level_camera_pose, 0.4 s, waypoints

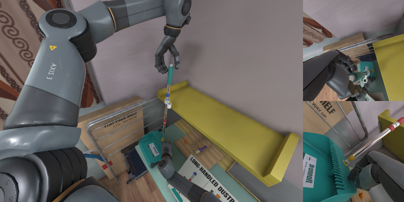R 114 778 421, 26 85 45, 1 -47 88, 0, tips 12 51 118, 23 47 123, 6 56 127, -13 51 121. L 92 185 495, 38 90 -24, 76 -44 -47, 41, tips 16 -18 123, 26 -75 125, 6 -75 124, -15 -75 121. Head 29 38. Camera 1698, 0 61 79, 100 0 0
R528694355526585545501453588000t500500500i500500500m500500500r500500500 L523546374538590476576456453041t500500500i500500500m500500500r500500500 E500500

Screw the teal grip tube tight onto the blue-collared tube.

R529698355527586543501455589000t504497500i500500501m500493498 L523546373543590512586456524041
